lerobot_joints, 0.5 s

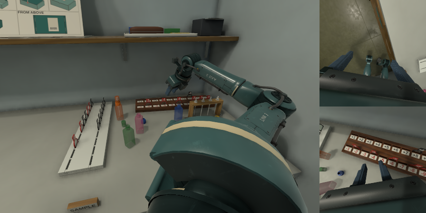R joints 97 120 -80 97 -98 71 4, 270 -707 129, 48 -33 -81, -48 -88 7, 34. L joints 129 25 -113 69 124 -98 39, 520 169 247, 0 0 -100, 0 -100 0, 110. Torso joints 252. Base. Head -67 29. Camera 65 -83 406, 34 -80 -49, -92 -39 0
{"right_j1.pos": 96.8, "right_j2.pos": 120.0, "right_j3.pos": -79.9, "right_j4.pos": 97.2, "right_j5.pos": -98.0, "right_j6.pos": 71.1, "right_j7.pos": 4.2, "right_grip.pos": 31, "left_j1.pos": 128.7, "left_j2.pos": 24.9, "left_j3.pos": -113.2, "left_j4.pos": 68.9, "left_j5.pos": 123.9, "left_j6.pos": -98.2, "left_j7.pos": 39.3, "left_grip.pos": 100, "t1.pos": 251.9, "forward.pos": 0.0, "left.pos": 0.0, "turn_left.pos": 0.0, "pan.pos": -66.8, "tilt.pos": 29.2}

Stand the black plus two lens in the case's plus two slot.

{"right_j1.pos": 98.7, "right_j2.pos": 113.0, "right_j3.pos": -83.0, "right_j4.pos": 107.4, "right_j5.pos": -94.9, "right_j6.pos": 70.8, "right_j7.pos": -1.0, "right_grip.pos": 31, "left_j1.pos": 128.5, "left_j2.pos": 25.1, "left_j3.pos": -113.3, "left_j4.pos": 69.3, "left_j5.pos": 123.8, "left_j6.pos": -97.8, "left_j7.pos": 39.4, "left_grip.pos": 100, "t1.pos": 254.3, "forward.pos": -0.1, "left.pos": 0.1, "turn_left.pos": 0.0, "pan.pos": -66.8, "tilt.pos": 29.2}
